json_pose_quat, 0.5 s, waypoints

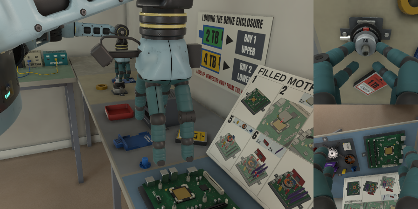R 420 -375 1073, 0 0 -100, 0 100 0, 112, tips 19 -66 131, 19 66 131, -19 66 131, -19 -66 131. L 473 526 895, 0 0 -100, -15 99 0, 29, tips 18 22 132, 19 -23 132, -19 -20 131, -19 20 131. Base. Camera 329 -697 1248, 24 90 -38, 97 -25 2
{"right": {"position": [0.420, -0.375, 1.073], "rotation": [0.001, 0.000, -1.000, 0.000], "gripper": 0.112, "thumb": [0.019, -0.066, 0.131], "index": [0.019, 0.066, 0.131], "middle": [-0.019, 0.066, 0.131], "ring": [-0.019, -0.066, 0.131]}, "left": {"position": [0.473, 0.526, 0.895], "rotation": [0.000, 0.075, -0.997, -0.001], "gripper": 0.029, "thumb": [0.018, 0.022, 0.132], "index": [0.019, -0.023, 0.132], "middle": [-0.019, -0.020, 0.131], "ring": [-0.019, 0.020, 0.131]}, "base": [0.000, 0.000, 0.000]}

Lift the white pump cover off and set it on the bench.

{"right": {"rotation": [0.000, 0.000, -1.000, 0.002]}, "left": {"position": [0.473, 0.526, 0.909], "rotation": [0.000, 0.075, -0.997, 0.003], "gripper": 0.012, "thumb": [0.018, 0.008, 0.126], "index": [0.019, -0.001, 0.124], "middle": [-0.019, -0.004, 0.125], "ring": [-0.019, 0.004, 0.125]}}
